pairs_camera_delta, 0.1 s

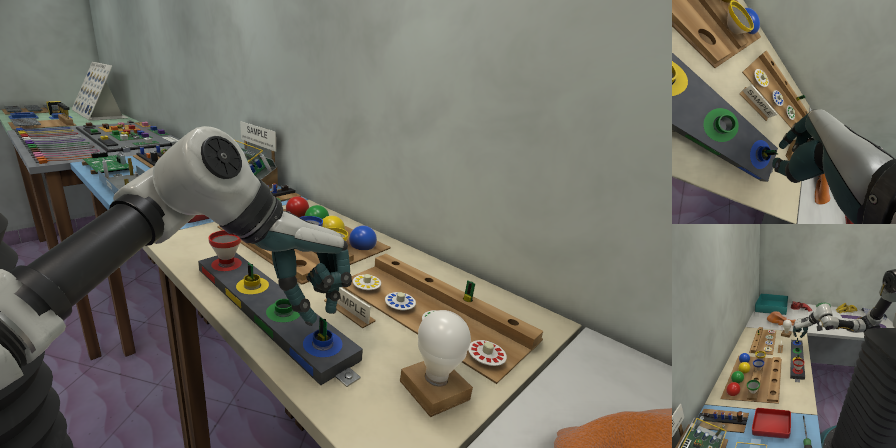R -20 106 511, 21 96 16, 78 -27 57, 7, tips 15 31 125, 15 63 125, 6 43 74, -10 40 66, -21 39 59. Base. Camera 372, 4 -92 -39

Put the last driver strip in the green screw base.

position x=-1 y=-4 z=-2 grip=+1 thumb thumb_x=+0 thumb_y=+0 thumb_z=+0 index index_x=+0 index_y=+1 index_z=+0 middle middle_x=+0 middle_y=+0 middle_z=+0 ring ring_x=+0 ring_y=+0 ring_z=+0 little little_x=+0 little_y=+0 little_z=+0 | base forward=+0 left=+0 turn_left=+0.0
